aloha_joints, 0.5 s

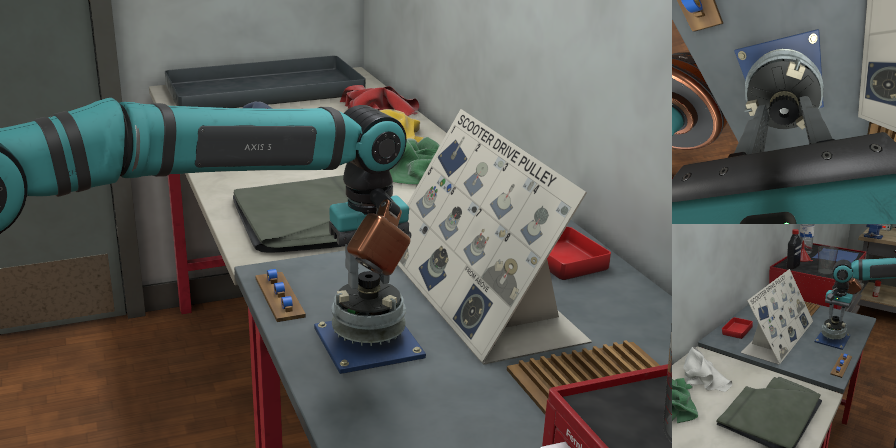R joints 6 9 91 0 80 102, 749 -69 120, 0 0 -100, 95 -31 0, 40. Base. Camera -27 -1053 786, 53 74 -42, 81 -59 -1
[0.099, 0.162, 1.587, -0.001, 1.388, 1.783, 0.36, 0.000, 0.000, 0.000]

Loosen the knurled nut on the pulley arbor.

[0.100, 0.162, 1.587, 0.001, 1.388, 1.804, 0.00, 0.000, 0.000, 0.000]
